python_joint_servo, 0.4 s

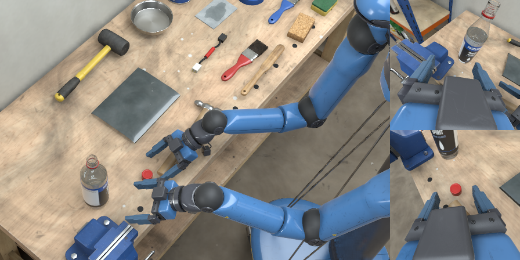R joints -8 6 98 12 -51 -14, 636 -103 929, 76 27 -59, 33 -94 0, 81. L joints -12 20 97 5 -57 -5, 713 69 1047, 83 -25 -51, -29 -96 0, 94. Torso joints 717. Camera 766 841 2655, -13 -52 -84, -99 12 8
right.servo_j([-0.137, 0.099, 1.709, 0.208, -0.894, -0.251])
right.gripper.move(0.081)
left.servo_j([-0.202, 0.346, 1.689, 0.089, -1.002, -0.096])
left.gripper.move(0.094)
torso.move(0.717)

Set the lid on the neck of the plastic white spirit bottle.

right.servo_j([-0.154, 0.175, 1.539, 0.201, -0.797, -0.257])
right.gripper.move(0.048)
left.servo_j([-0.201, 0.346, 1.688, 0.090, -1.001, -0.096])
